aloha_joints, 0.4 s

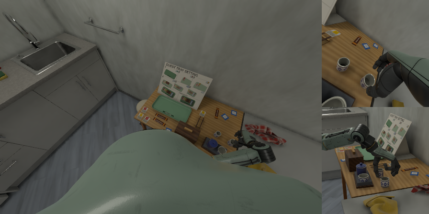R joints 89 20 88 25 -81 -42, 189 -580 78, 0 0 -100, 71 -70 0, 63, tips 20 15 149, 31 97 150, 8 97 150, -13 48 80. Torso joints 673. Base. Camera 97 -13 858, 51 -10 -85, -18 -98 0
[1.557, 0.342, 1.544, 0.443, -1.413, -0.739, 0.55, 0.020, 0.015, 0.149, 0.031, 0.097, 0.150, 0.008, 0.097, 0.150, -0.013, 0.048, 0.080, 0.673, 0.000, 0.000, 0.000]

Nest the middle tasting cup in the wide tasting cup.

[1.556, 0.336, 1.540, 0.444, -1.401, -0.744, 0.51, 0.020, 0.019, 0.149, 0.031, 0.094, 0.150, 0.008, 0.093, 0.150, -0.013, 0.049, 0.080, 0.673, 0.000, 0.000, 0.001]
